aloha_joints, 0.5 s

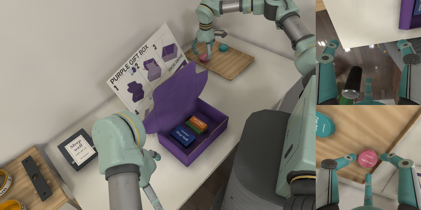R joints 113 59 -124 74 -104 96 92, 520 -499 52, 0 0 -100, 36 93 0, 66, tips 0 -41 147, 35 21 147, -35 20 146. L joints 130 53 -105 108 -105 123 -79, 418 285 237, 0 0 -100, 0 -100 0, 142, tips 0 82 147, 71 -41 147, -71 -41 147. Torso joints 261. Base. Camera 225 422 798, 38 -53 -76, -89 -45 -13
[2.270, 0.922, -1.839, 1.880, -1.833, 2.147, -1.375, 1.00, 0.000, 0.082, 0.147, 0.071, -0.041, 0.147, -0.071, -0.041, 0.147, 1.966, 1.030, -2.158, 1.285, -1.816, 1.673, 1.604, 0.46, 0.000, -0.041, 0.147, 0.035, 0.021, 0.147, -0.035, 0.020, 0.146, 0.261, 0.000, 0.000, 0.000]

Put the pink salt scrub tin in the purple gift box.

[2.271, 0.922, -1.839, 1.880, -1.833, 2.147, -1.375, 1.00, 0.000, 0.082, 0.147, 0.071, -0.041, 0.147, -0.071, -0.041, 0.147, 1.897, 1.035, -2.140, 1.284, -1.807, 1.608, 1.625, 0.47, 0.000, -0.042, 0.147, 0.036, 0.020, 0.147, -0.036, 0.021, 0.146, 0.261, 0.000, 0.000, 0.000]
